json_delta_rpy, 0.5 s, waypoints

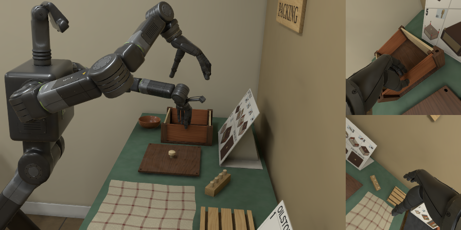R 522 -108 478, 0 -1 -100, 100 0 0, 96, tips 15 -12 123, 21 106 124, 4 106 125, -13 107 122, -28 104 102. L 564 425 100, 1 2 -100, -26 -97 -2, 19, tips 15 -30 124, 21 -64 125, 3 -64 126, -13 -64 121, -28 -66 109. Base. Camera 416 -1389 766, 4 95 -32, 100 -3 3

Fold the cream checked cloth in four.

{"right": {"position": {"x": -0.1, "y": -0.2, "z": 0.0}, "rotation": {"roll": 0.0, "pitch": -0.1, "yaw": 0.0}}, "left": {"position": {"x": 0.1, "y": 0.4, "z": 33.0}, "rotation": {"roll": 0.0, "pitch": -0.1, "yaw": 0.0}, "thumb": {"thumb_x": 0.0, "thumb_y": 0.2, "thumb_z": 0.3}, "index": {"index_x": 0.0, "index_y": -0.1, "index_z": 0.0}, "middle": {"middle_x": 0.0, "middle_y": -0.1, "middle_z": 0.0}, "ring": {"ring_x": 0.0, "ring_y": -0.3, "ring_z": 0.1}, "little": {"little_x": 0.0, "little_y": -0.4, "little_z": 0.0}}}
